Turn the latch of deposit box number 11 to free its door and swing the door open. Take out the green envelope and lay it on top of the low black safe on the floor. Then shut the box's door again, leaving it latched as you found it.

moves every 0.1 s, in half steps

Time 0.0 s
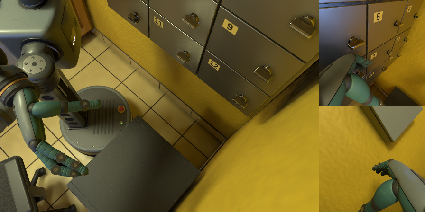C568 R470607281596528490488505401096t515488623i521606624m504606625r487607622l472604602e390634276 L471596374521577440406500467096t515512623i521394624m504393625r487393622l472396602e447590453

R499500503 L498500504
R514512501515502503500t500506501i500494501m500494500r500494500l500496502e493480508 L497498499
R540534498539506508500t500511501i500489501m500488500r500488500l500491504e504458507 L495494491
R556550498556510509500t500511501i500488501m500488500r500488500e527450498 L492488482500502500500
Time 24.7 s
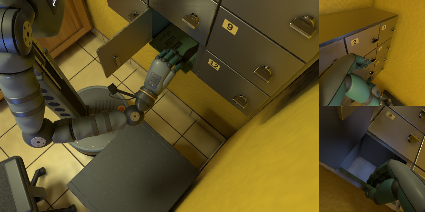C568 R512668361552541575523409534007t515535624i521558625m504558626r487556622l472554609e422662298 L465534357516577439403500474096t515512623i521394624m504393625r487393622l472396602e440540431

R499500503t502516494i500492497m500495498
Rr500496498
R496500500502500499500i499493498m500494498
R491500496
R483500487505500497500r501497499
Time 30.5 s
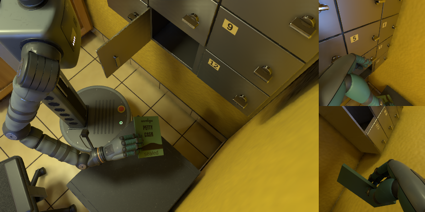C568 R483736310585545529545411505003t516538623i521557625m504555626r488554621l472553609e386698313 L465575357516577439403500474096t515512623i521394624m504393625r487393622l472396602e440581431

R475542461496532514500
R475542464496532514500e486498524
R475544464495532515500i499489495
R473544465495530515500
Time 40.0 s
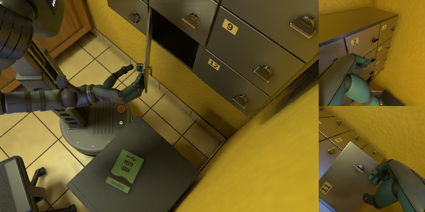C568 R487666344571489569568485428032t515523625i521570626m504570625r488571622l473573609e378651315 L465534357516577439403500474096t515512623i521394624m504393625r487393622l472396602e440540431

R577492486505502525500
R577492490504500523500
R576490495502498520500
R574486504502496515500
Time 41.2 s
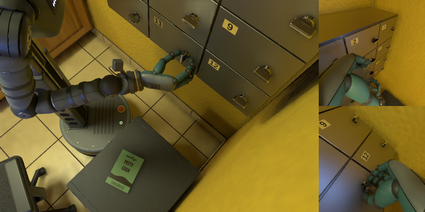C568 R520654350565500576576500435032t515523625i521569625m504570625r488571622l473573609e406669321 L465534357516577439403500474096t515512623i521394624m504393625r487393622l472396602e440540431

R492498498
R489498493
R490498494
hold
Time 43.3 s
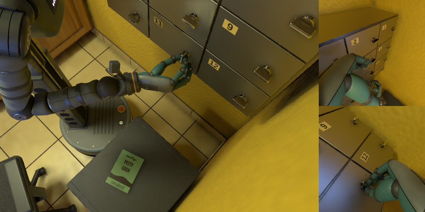C568 R518654349565500576576500435010t516538625i521556625m504570625r488571622l473573609e404668319 L465534357516577439403500474096t515512623i521394624m504393625r487393622l472396602e440540431

Rt500516494i499489496
Rt499518494
Rt499519493
hold
R498500501498498497500
R500500500486498483500
R502500499471500466500
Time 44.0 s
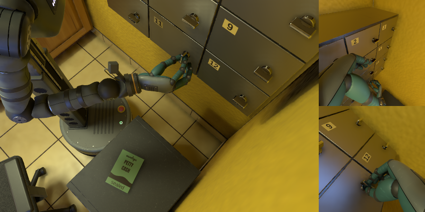C568 R518654349564500577576489436010t516539625i521557625m504570625r488571622l473573609e405668317 L465534357516577439403500474096t515512623i521394624m504393625r487393622l472396602e440540431

R502498496456502447500
R504496495442500432500
R505494497434500422500
R503492498432500419500t493506497
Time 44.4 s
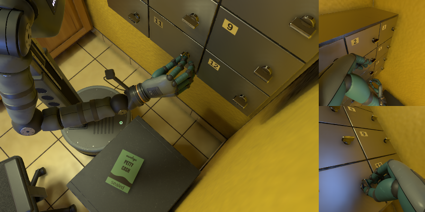C568 R519654348565500576554430454011t519537625i521557626m504570625r488571622l473573609e412666307 L465534357516577439403500474096t515512623i521394624m504393625r487393622l472396602e440540431

R502492499431500417500t491509496
R500492500430498415500t489513494
R498492501430498418500t487517493
R499492503430500418500t489521492e569486483
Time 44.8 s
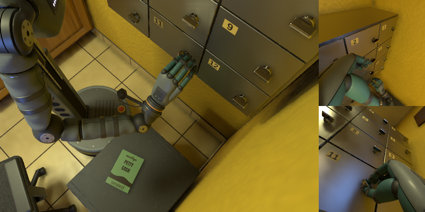C568 R520653348564501576500400501012t518536625i521557626m504570625r488571622l473573609e427664301 L465534357516577439403500474096t515512623i521394624m504393625r487393622l472396602e440540431

R498492504432500419500t491525490
R497492502433500421500
R498490504439500427500
R496490505449498439500
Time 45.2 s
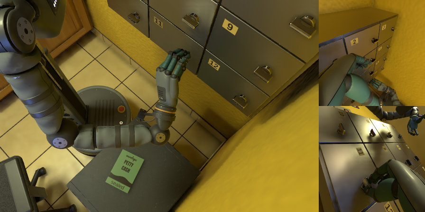C568 R520652348565500576449426544012t521538625i520560626m504570625r488571622l473573609e439660297 L465534357516577439403500474096t515512623i521394624m504393625r487393622l472396602e440540431

R494492506470498464500t486507497
R494496506489498485500t482510495
Rt481514494
Rt482518492
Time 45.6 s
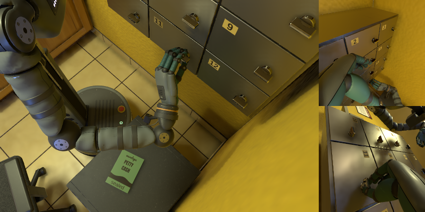C568 R519652348565500576442436550013t522536625i520558626m504570625r488571622l473573609e441658295 L465534357516577439403500474096t515512623i521394624m504393625r487393622l472396602e440540431

R498498504501500502500t490515495i500490497
R498498504509500511500t495504499i500497499
R495498503517500522500t500499500i501500500
R497500502527500531500t500498500i500501500m500502500r500502500l500502500
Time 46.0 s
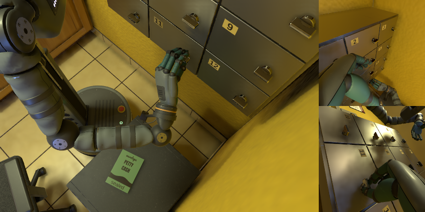C568 R519652348565501576450424543015t522534626i520559626m504570625r488571622l473573609e439659296 L465534357516577439403500474096t515512623i521394624m504393625r487393622l472396602e440540431

R498500501530500536500t500498500i500502500m500503500r500503500l500503500
R497502499530500536500t500498500i500503500m500503500r500503500l500503500
R495502496528500532500t499493500i500507500m500505500r500505500l500506500
R486502487521500525500t496487499i500513499m500510500r500510500l500509500
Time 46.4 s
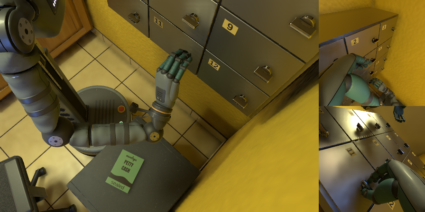C568 R519652347564500577472407524026t521529626i520565626m504576625r488576622l473579610e435661298 L465534357516577439403500474096t515512623i521394624m504393625r487393622l472396602e440540431

R475500477514500517500t495484499i501516499m500514500r500513500l501511500
R456502460507500517500t495483499i501517500m500516500r500515500l500512498
R441506446502500520500t497483500i501516500m500517500r500516499l500512496
R434508441499502522500m500510500r500510499l500509496
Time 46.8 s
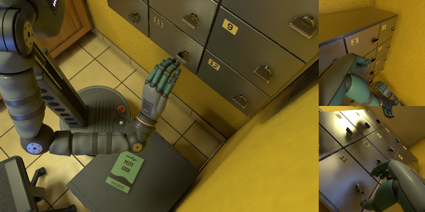C568 R509654337564506576486403519068t516508625i521586626m504596626r488596622l473594607e424659293 L465534357516577439403500474096t515512623i521394624m504393625r487393622l472396602e440540431

R437508446497502518500t499494500m500503500r500503500l499506497
R452506461496500514500m500498500r500498500l499502499
R471502478496498509500m500496500r500496500l499501500
R486500492m500496500r500496500l499500500
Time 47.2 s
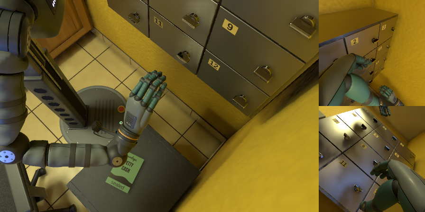C568 R500655329564514576496403522072t515504625i521589625m504595626r488594621l472596607e412652286 L465534357516577439403500474096t515512623i521394624m504393625r487393622l472396602e440540431

R495500499500500500500m500496500r500496500l500499500
R497500502m500496500r500496500l500497501
Rm500496500l500497501
Rl500498501
